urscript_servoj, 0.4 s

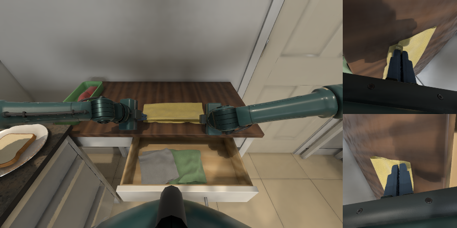R joints 99 38 -120 117 -145 64 10, 528 -149 875, 71 0 -70, -70 0 -71, 2. L joints 90 48 -109 112 45 -38 169, 539 121 878, 61 -38 -70, 75 0 66, 2. Torso joints 343. Base. Head 0 42. Camera 113 0 1278, 74 0 -67, 0 -100 0
servoj([1.7353, 0.6703, -2.1003, 2.0404, -2.5322, 1.1224, 0.1815]) # right
rq_move(251) # right
servoj([1.5767, 0.8448, -1.8958, 1.9497, 0.7863, -0.6713, 2.9465]) # left
rq_move(251) # left
set_torso([0.343])
set_base([0.000, 0.000, 0.0000])
set_head([0.0001, 0.7318])

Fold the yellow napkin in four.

servoj([1.7316, 0.6675, -2.0998, 2.0345, -2.5335, 1.1214, 0.1813]) # right
rq_move(248) # right
servoj([1.5771, 0.8443, -1.8958, 1.9489, 0.7871, -0.6717, 2.9459]) # left
rq_move(248) # left
